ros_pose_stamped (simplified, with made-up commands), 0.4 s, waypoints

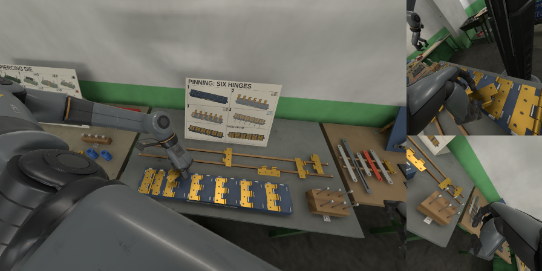R 401 -428 178, 6 -33 -94, 99 17 0, 6, tips 17 30 108, 25 62 109, 6 44 75, -13 41 66. L 300 222 90, -7 3 -100, 25 97 1, 10, tips 17 -27 108, 25 -63 109, 6 -45 64, -13 -42 57. Base. Head 26 54. Camera 116 32 676, 53 26 -81, 44 -90 0
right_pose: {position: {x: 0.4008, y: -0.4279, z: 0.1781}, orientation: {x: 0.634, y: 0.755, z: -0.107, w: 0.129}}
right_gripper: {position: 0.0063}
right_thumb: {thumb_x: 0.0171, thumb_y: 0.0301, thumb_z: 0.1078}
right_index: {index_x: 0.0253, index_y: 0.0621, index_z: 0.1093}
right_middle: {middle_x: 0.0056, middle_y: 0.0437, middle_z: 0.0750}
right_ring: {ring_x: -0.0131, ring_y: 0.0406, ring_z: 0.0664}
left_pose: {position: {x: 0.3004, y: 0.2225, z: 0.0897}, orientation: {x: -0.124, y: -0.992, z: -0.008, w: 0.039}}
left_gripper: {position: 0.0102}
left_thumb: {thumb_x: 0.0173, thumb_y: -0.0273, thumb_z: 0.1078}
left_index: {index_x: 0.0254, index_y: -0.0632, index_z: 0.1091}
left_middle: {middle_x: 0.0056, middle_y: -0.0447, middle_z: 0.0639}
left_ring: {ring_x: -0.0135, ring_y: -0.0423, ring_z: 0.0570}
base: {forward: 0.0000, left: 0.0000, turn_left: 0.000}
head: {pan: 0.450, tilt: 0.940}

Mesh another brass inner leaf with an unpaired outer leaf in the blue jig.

right_pose: {position: {x: 0.4010, y: -0.4272, z: 0.1780}, orientation: {x: 0.634, y: 0.755, z: -0.107, w: 0.129}}
right_gripper: {position: 0.0069}
right_thumb: {thumb_x: 0.0172, thumb_y: 0.0301, thumb_z: 0.1078}
right_index: {index_x: 0.0259, index_y: 0.0622, index_z: 0.1096}
right_middle: {middle_x: 0.0056, middle_y: 0.0437, middle_z: 0.0751}
right_ring: {ring_x: -0.0133, ring_y: 0.0406, ring_z: 0.0665}
left_pose: {position: {x: 0.2903, y: 0.2136, z: 0.0805}, orientation: {x: 0.030, y: -0.999, z: -0.002, w: 0.036}}
left_gripper: {position: 0.0000}
left_thumb: {thumb_x: 0.0183, thumb_y: -0.0331, thumb_z: 0.1053}
left_index: {index_x: 0.0254, index_y: -0.0563, index_z: 0.1059}
left_middle: {middle_x: 0.0056, middle_y: -0.0447, middle_z: 0.0638}
left_ring: {ring_x: -0.0133, ring_y: -0.0419, ring_z: 0.0572}
base: {forward: 0.0000, left: 0.0000, turn_left: 0.001}
